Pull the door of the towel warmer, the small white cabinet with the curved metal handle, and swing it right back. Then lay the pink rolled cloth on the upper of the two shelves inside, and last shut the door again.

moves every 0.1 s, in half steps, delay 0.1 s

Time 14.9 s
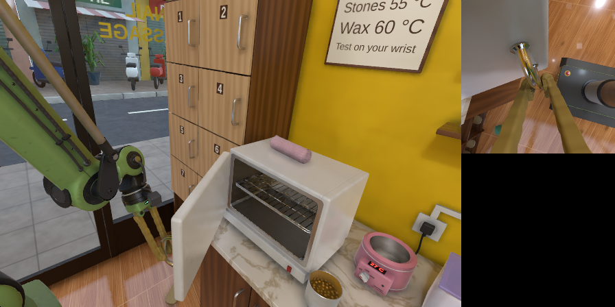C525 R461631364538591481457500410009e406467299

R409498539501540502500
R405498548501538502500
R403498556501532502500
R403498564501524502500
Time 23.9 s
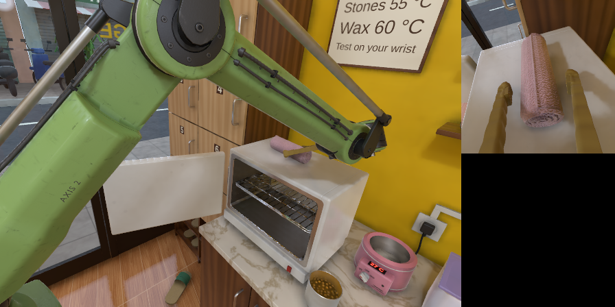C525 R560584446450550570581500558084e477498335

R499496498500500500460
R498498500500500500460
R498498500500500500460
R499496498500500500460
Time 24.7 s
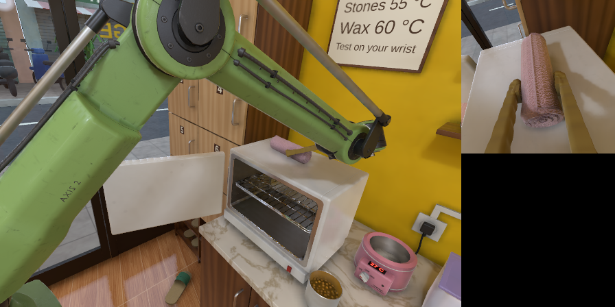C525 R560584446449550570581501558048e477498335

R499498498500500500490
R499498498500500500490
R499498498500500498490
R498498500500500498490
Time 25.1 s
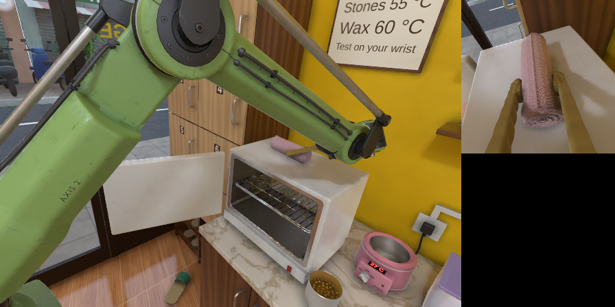C525 R560584446450550570581501558045e477498335

R498494500500500500490
R497470497500502500490
R489446493500506500500
R469442484500516500500
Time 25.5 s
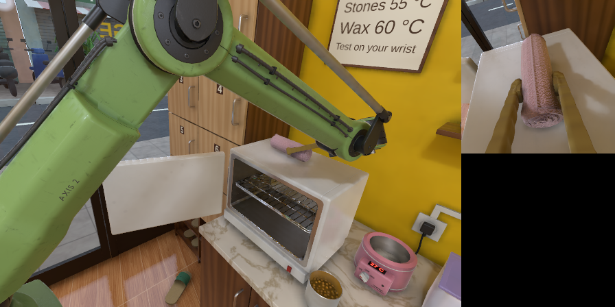C525 R560581446450551571582500557044e476497334

R451452475502526500500
R438466468502532500500
R431480464500536500500
R429492463500538500500
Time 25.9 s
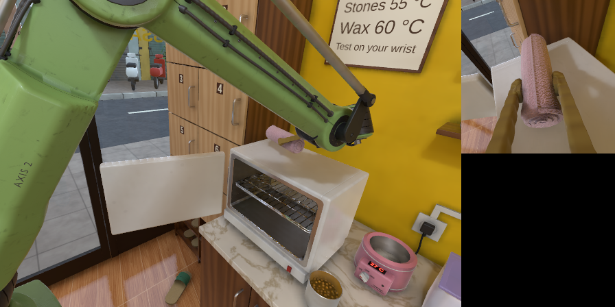C525 R548572440468550580593500537044e455481323

R426494460500538500500
R426492458500538500500
R426492460500538500500
R426492460500540500500
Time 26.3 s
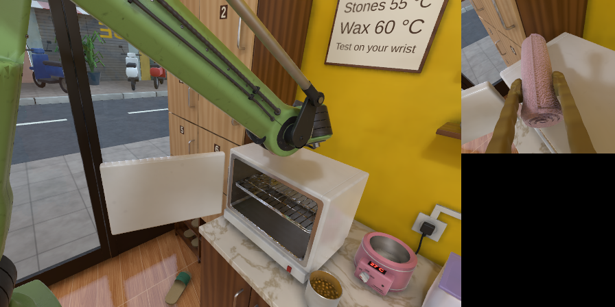C525 R534572433488550586599501513044e437472314

R424492460500540498500
R424492458500540498500
R424492460500540500500
R426496460500540500500
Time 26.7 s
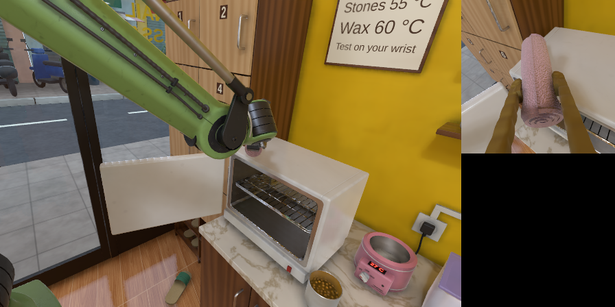C525 R519571425514550585599500484044e412467301

R429502461500538500500
R437514463500538500500
R446528468500536500500
R454540472500532500500
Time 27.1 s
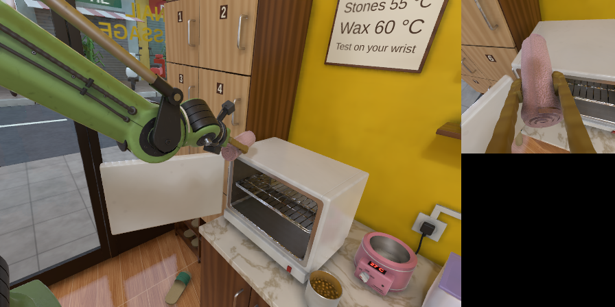C525 R504575416540550577589500454044e391468282

R465556476500530500500
R473568483500530500500
R485578488500526502500
R496584491500522502500
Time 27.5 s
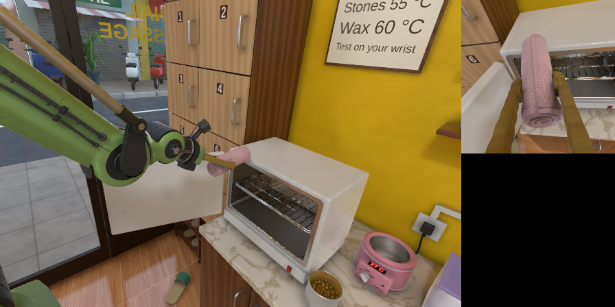C525 R498589413556549567577500436043e397467286

R503586495498518501500
R508584500497514503500
R510580501497512503500
R510572501498512501500
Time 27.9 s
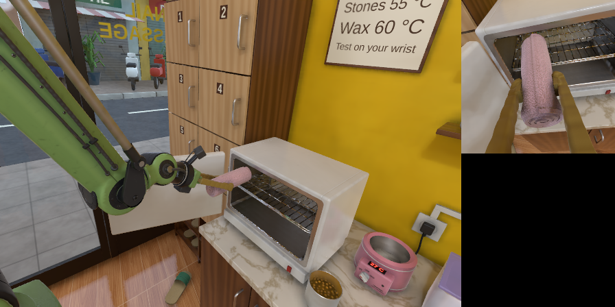C525 R500605412562549562570500429043e410467303

R508558500498510501500
R504538499
R500516498
hold
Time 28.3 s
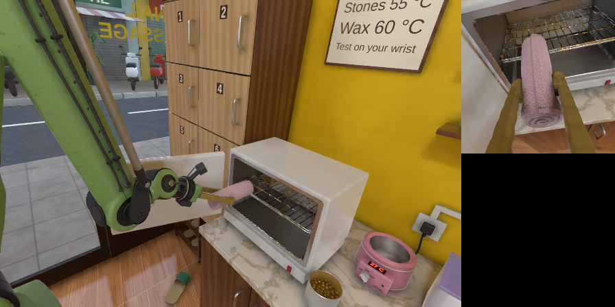C525 R502616412565550558567500425043e423471323

R498496500500502500500
R498496500500502500500
hold
hold
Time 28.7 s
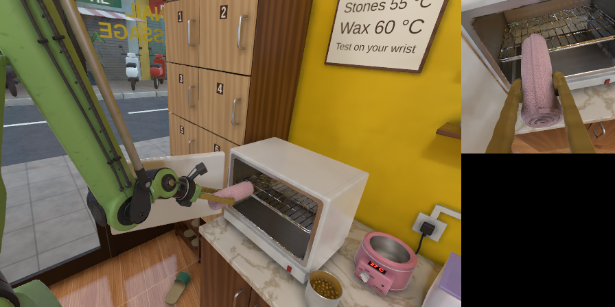C525 R502616412565550557566500425043e423471323

R516496517
R539498535
R559500552
R567500559
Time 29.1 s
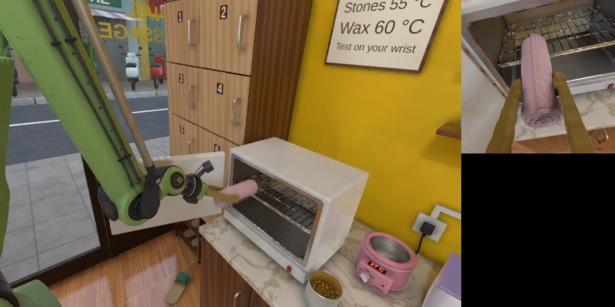C525 R509616419565551557566500425043e426472327

R572498564
R574498565
R572498564
R572500564
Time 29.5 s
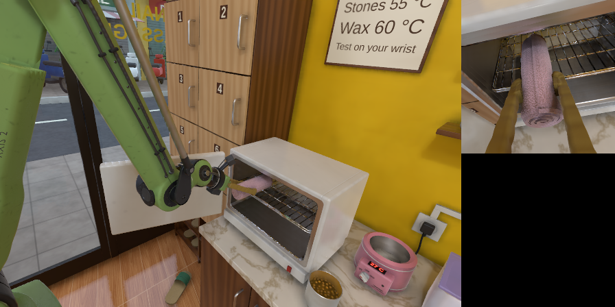C525 R523617431565551557566500425043e432475332

R572500564
R567502559
R547512543
R528522526500500498526
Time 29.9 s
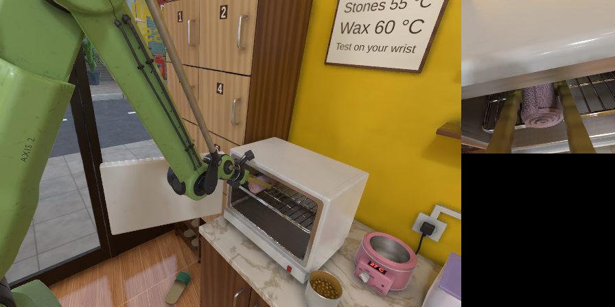C525 R539618445565551557566500425043e442482342

R512516511
hold
hold
hold
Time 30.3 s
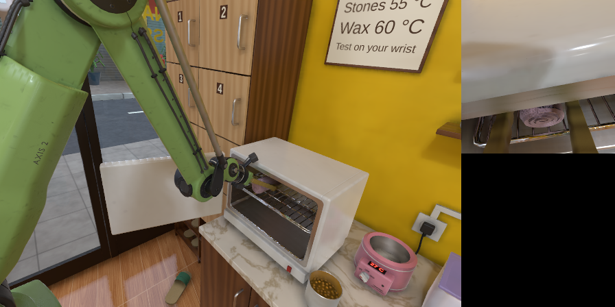C525 R541621447565550557566500425065e444484345

hold
R495496497
R483492485
R466488471
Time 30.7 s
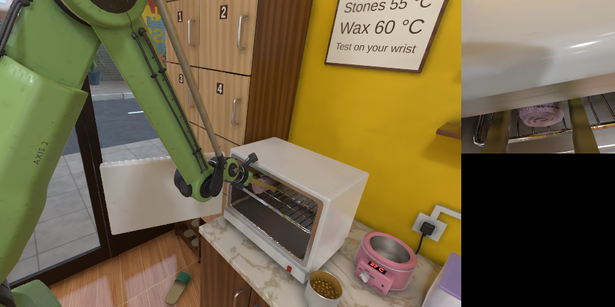C525 R540620446565550557566500425070e443483344

R446482453
R434478444
R429474438
R429470438
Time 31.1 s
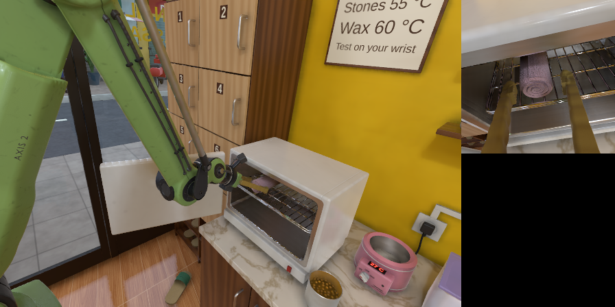C525 R527617435565550557566500425070e435477335

R433470441
R437472447
R451478458
R466484473
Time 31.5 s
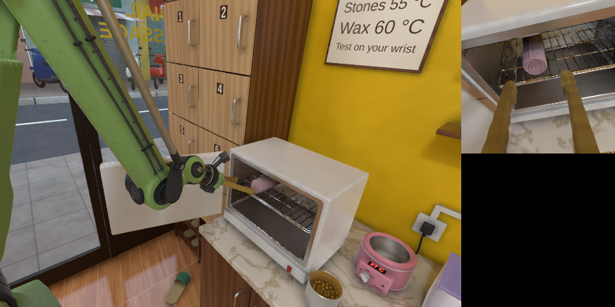C525 R516612425565550557566500425070e427473326

R483492485
R493496494
hold
hold
